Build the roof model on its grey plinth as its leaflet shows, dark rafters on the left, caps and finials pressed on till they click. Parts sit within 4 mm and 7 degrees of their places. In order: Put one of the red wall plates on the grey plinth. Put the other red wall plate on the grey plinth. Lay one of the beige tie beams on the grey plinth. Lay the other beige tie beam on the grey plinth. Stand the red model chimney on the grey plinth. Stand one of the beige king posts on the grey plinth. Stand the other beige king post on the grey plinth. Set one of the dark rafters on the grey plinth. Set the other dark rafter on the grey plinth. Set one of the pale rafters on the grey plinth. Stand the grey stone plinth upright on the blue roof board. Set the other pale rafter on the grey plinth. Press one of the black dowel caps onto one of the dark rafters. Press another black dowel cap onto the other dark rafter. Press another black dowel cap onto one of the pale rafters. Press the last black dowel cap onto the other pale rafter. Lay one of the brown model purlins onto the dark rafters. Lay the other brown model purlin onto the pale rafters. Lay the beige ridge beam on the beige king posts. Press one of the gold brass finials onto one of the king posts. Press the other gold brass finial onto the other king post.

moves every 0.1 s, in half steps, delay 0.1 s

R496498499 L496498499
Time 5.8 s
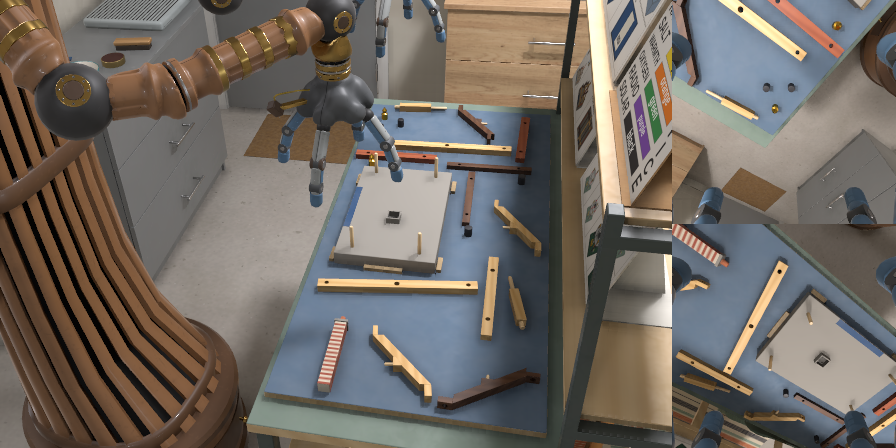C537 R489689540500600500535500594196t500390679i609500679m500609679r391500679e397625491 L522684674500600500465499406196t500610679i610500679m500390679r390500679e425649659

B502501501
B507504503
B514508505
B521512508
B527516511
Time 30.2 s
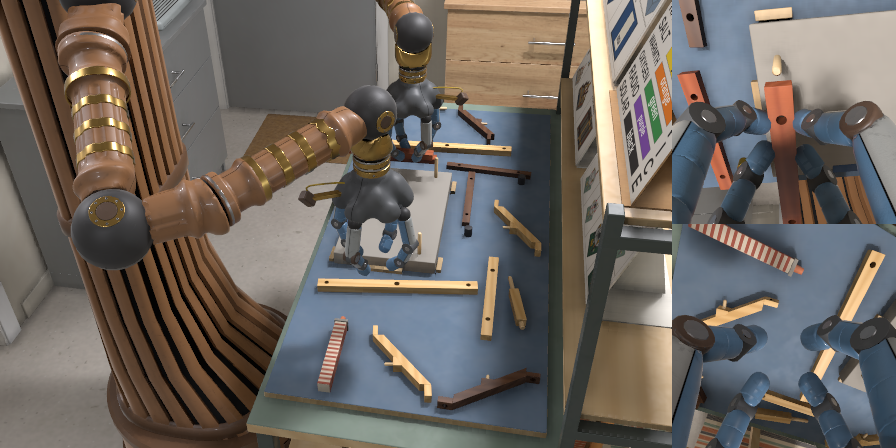C537 R503713505500600500554500584049t500466679i534500679m500534679r466500679e413654452 L528734620498600498546499411026t500523679i526497678m502478678r473501678e504660723

L499506502
L497506501
hold
hold
hold
L499492502
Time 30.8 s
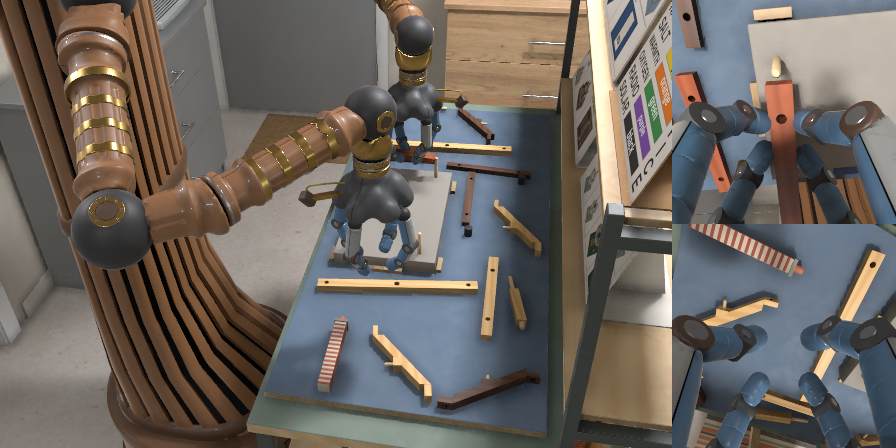C537 R503713505500600500554500584049t500466679i534500679m500534679r466500679e413654452 L528735620498600498546500411026t500523679i526497679m502478678r473501678e504660723

L499484502500500500500
L499480502
L497480501
L497482501
L499482502
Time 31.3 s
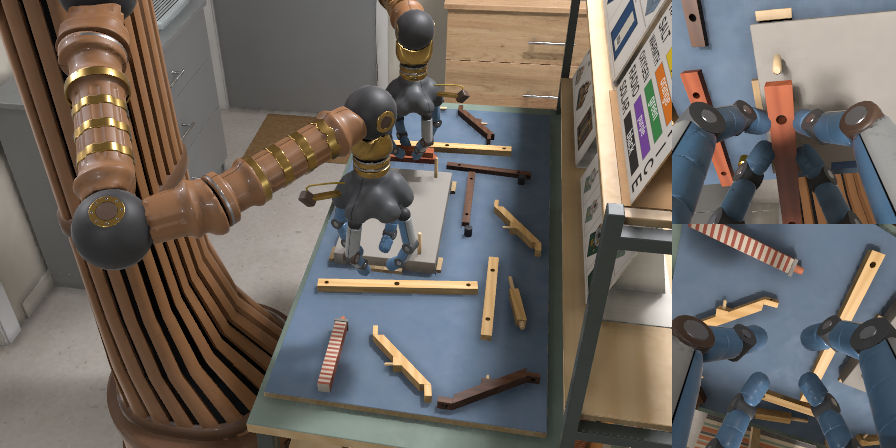C537 R503713505500600500554500584049t500466679i534500679m500534679r466500679e413654452 L528731620498600498546500411026t500523679i526497678m502478678r473501678e505658723

L499488502
hold
hold
L501498513494500500500
L504498525488500498500
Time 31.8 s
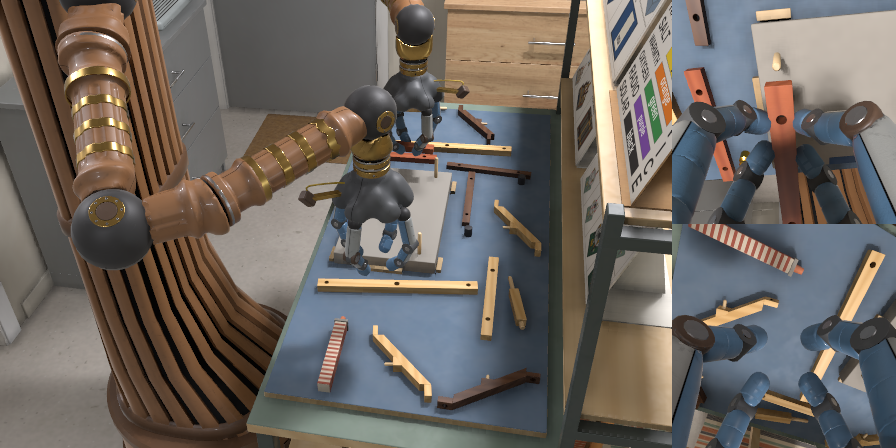C537 R503713504500600500554500584049t500466679i534500679m500534679r466500679e413654452 L528729620498600498546499411026t500523679i526497678m502478678r473501678e504658725

L504498529489500496500
L504498525491500496500
L501500513494498498500
hold
L498500499500500500500
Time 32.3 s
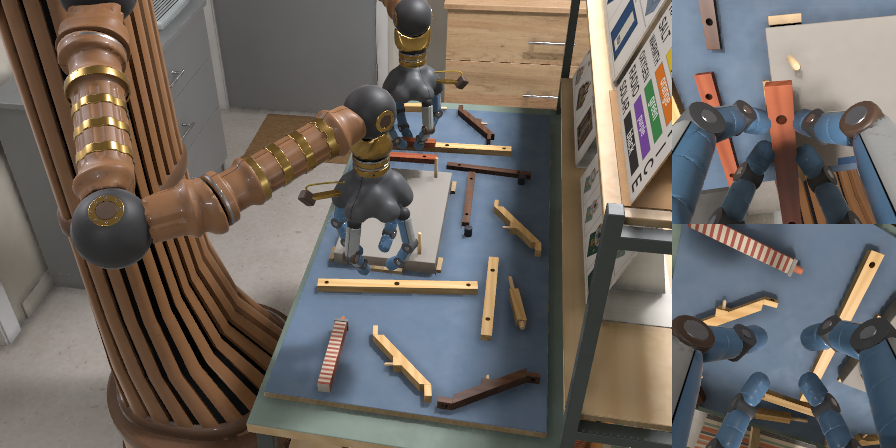C537 R503713505500600500554500584049t500466679i534500679m500534679r466500679e413654452 L529729625500599490546491412026t500523679i526497678m502478678r473501678e498659732

hold
hold
L496506492497500501500
L494514481496500500500
L494518476494500498500
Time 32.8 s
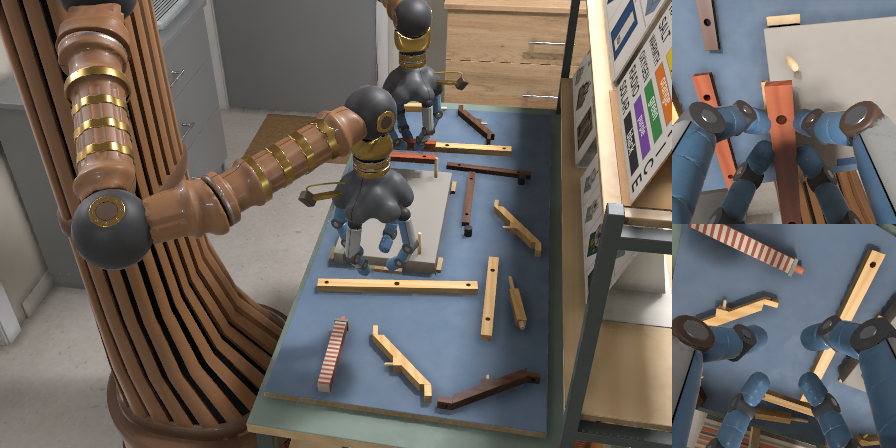C537 R503713505500600500554500584049t500466679i534500679m500534679r466500679e413654452 L529730624500599489546490412026t500523679i526497678m502478678r473501678e498660731

L496516482496500499500
L496512492
L496508499
L497506501498500499500
L497508501
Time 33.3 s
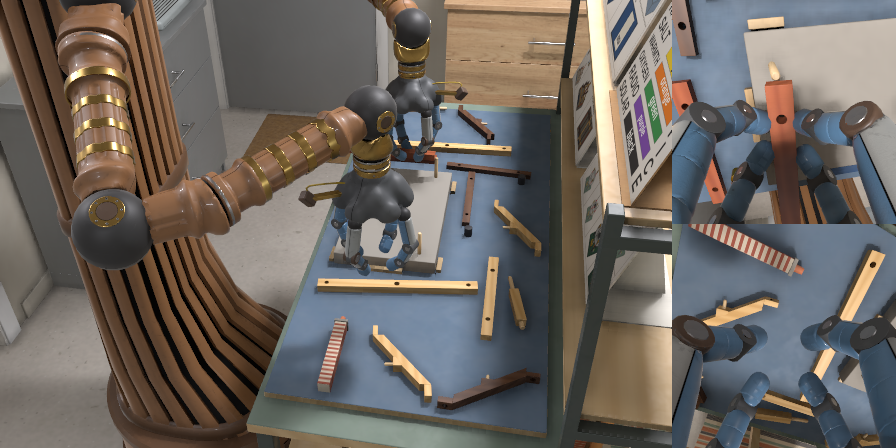C537 R503713505500600500554500584049t500466679i534500679m500534679r466500679e413654452 L529734620500599487546488412026t500523679i526497678m502478678r473501678e498662729

L497510501
L497510501
hold
hold
hold
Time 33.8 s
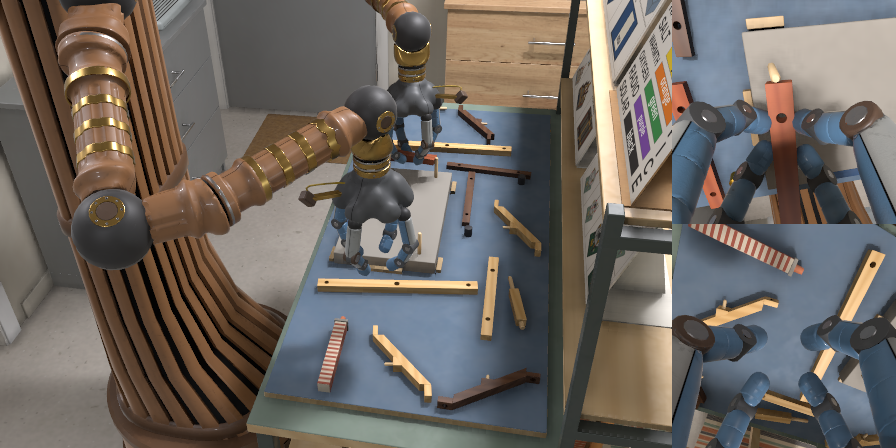C537 R504713505500600500554500584049t500466679i534500679m500534679r466500679e413654452 L529736620500599486546488412026t500523679i526498679m502478678r473501678e498663729

L499492502t501492496m493507497
L499486502500500500500
L499484502
L497482501
L497482501
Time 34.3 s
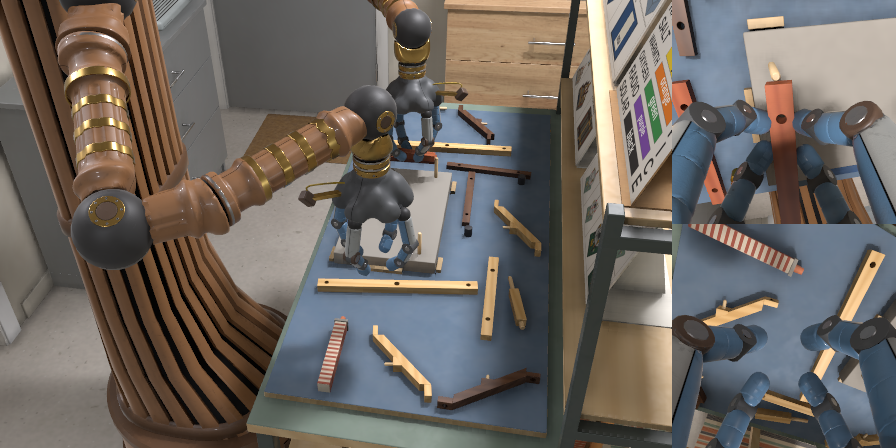C537 R503713505500600500554500584049t500466679i534500679m500534679r466500679e413654452 L529733620500599487546488412026t500523679i526497679m502477678r473501678e498662730

L497482501
L499482502
L499484502
L499490502
hold
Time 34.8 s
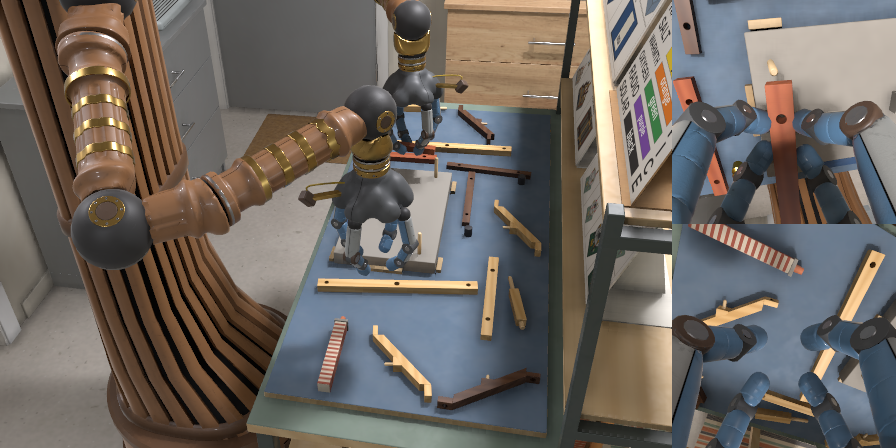C537 R503713505500600500554500584049t500466679i534500679m500534679r466500679e413654452 L529729620500599486546488412026t500523679i526497679m502477678r473501678e499660730

L497498501
hold
L499498504
L501500513500500496500
L504500523499498491500
L504498525499498491500
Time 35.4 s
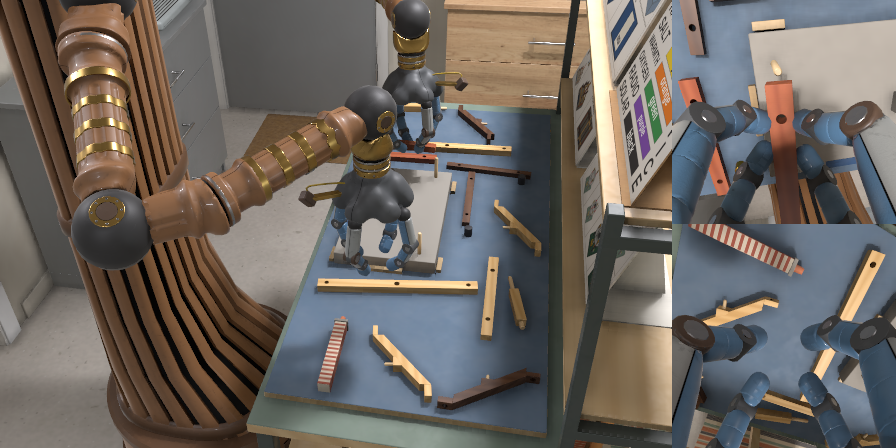C537 R504713504500600500554500584049t500466679i534500679m500534679r466500679e413654452 L530729623503599486546486412026t500523679i526497679m502477678r473501678e498660732

L503498520499498491500
L500498511
L499498504
hold
hold
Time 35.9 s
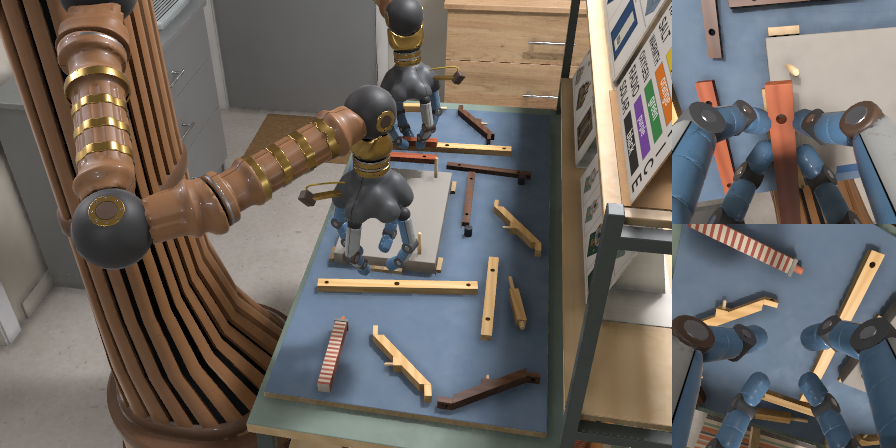C537 R503713505500600500554500584049t500466679i534500679m500534679r466500679e413654453 L530729625507599486546484413026t500523679i526497679m502477678r473501678e496659735

L515500495509500499500
L533500491518500498500
L537506488518500496500
L529510490517500496500
L515506495
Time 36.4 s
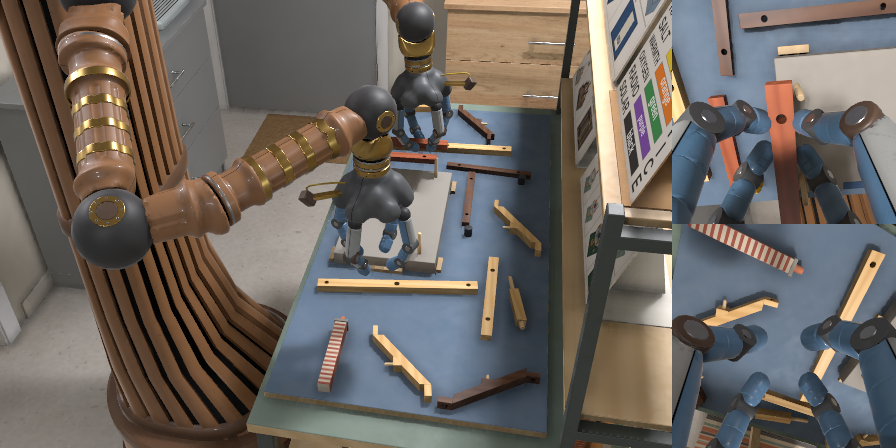C537 R504713505500600500554500584049t500466679i534500679m500534679r466500679e413654453 L537730623509600497546493412026t500523679i526497679m502477678r473501678e503656728

L504500500503500499500
hold
hold
L495504492
L491508479
